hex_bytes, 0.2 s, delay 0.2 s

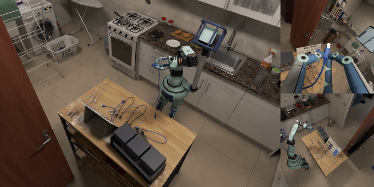R 167 873 1121, -96 26 3, 1 -6 100, 7, tips 0 -16 146, 6 6 146, -4 7 143. Base. Camera 1574, 4 72 69, 100 -6 0

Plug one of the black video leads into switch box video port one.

800800800800800800FFF800800800800800800800800800800800800
